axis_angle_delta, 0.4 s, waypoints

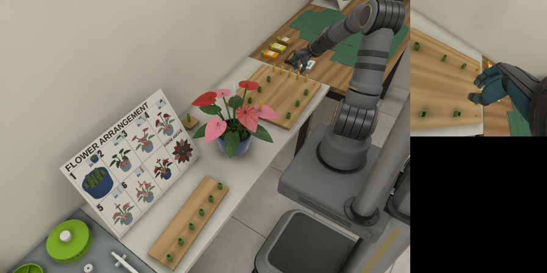R 371 -341 150, 0 3 -100, 90 -45 -1, 22, tips 12 22 104, 17 56 105, 4 57 105. Base. Camera -40 738 980, 45 -51 -74, -79 -60 -7

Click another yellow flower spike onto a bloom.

position: -0.2 -8.2 -4.5; rotation: -0.08 0.01 -1.00 19.8; gripper: 2.2; thumb: 0.0 0.0 0.0; middle: -0.1 0.1 0.0
